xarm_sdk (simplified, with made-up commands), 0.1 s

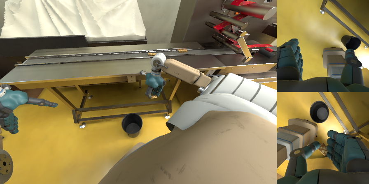R 348 -415 816, -5 12 -99, 24 -96 -13, 24, tips 0 -24 179, 43 26 183, 14 26 183, -14 26 183, -43 26 183. L 658 242 880, 0 0 -100, 0 -100 0, 156, tips 0 97 180, 43 -93 183, 14 -93 183, -14 -93 183, -43 -93 183. Camera 86 -53 1371, 47 -42 -78, -66 -75 0
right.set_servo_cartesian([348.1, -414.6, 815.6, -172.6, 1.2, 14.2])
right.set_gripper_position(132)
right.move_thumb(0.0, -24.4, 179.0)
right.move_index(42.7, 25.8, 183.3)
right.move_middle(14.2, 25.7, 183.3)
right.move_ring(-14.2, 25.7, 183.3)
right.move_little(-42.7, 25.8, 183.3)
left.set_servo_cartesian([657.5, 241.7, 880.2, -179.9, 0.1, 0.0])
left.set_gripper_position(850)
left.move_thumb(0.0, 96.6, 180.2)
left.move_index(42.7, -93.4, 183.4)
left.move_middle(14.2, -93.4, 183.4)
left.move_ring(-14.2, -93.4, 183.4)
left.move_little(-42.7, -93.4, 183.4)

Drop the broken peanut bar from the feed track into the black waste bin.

right.set_servo_cartesian([358.2, -393.8, 766.2, -170.0, -3.4, 13.7])
right.set_gripper_position(54)
right.move_thumb(0.0, -16.9, 176.9)
right.move_index(42.7, 21.3, 182.3)
right.move_middle(14.2, 22.5, 182.4)
right.move_ring(-14.2, 22.5, 182.4)
right.move_little(-42.7, 22.8, 182.3)
left.set_servo_cartesian([657.5, 241.6, 880.2, -179.9, 0.1, 0.0])
